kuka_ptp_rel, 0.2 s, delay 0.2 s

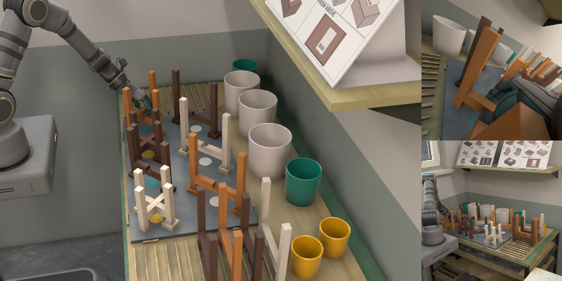R joints -46 35 0 110 -67 44 153, 450 235 97, 23 16 -96, 68 -73 4, 25, tips 12 21 104, 20 58 106, 6 58 105. Torso joints 589. Base. Camera 412 -1085 929, 16 79 -59, 98 -20 -1

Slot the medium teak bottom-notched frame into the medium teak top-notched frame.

PTP_REL {A1 0.93, A2 -4.62, A3 1.10, A4 0.12, A5 3.43, A6 2.38, A7 -5.29}
GRIP(24.4)
